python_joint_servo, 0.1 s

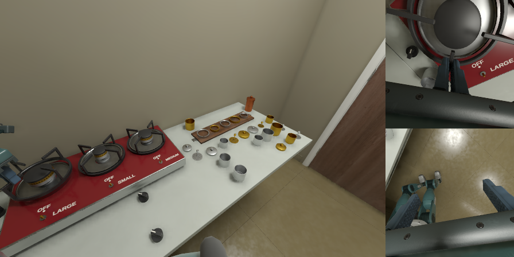R joints 132 77 -101 106 -72 115 -148, 358 -400 384, 0 0 -100, 0 -100 0, 110. L joints 40 96 -52 88 -86 79 -12, 338 598 154, 0 1 -100, -8 -100 -1, 5. Torso joints 475. Base. Camera 116 10 567, 79 8 -60, 11 -99 0
right.servo_j([2.299, 1.340, -1.769, 1.842, -1.257, 2.014, -2.583])
right.gripper.move(0.110)
left.servo_j([0.699, 1.672, -0.907, 1.528, -1.493, 1.372, -0.205])
left.gripper.move(0.005)
torso.move(0.475)
base.move(0.000, 0.000, 0.000)

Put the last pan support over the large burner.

left.servo_j([0.694, 1.680, -0.920, 1.525, -1.475, 1.347, -0.217])
left.gripper.move(0.000)
